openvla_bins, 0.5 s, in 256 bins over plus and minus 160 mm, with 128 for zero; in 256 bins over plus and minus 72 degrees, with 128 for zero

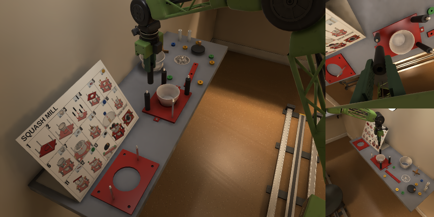R -49 -150 1008, -1 70 72, 56 -59 59, 22. Base. Camera 855, 1 -70 -72

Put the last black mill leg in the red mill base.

191 154 109 128 129 129 0 128 128 128
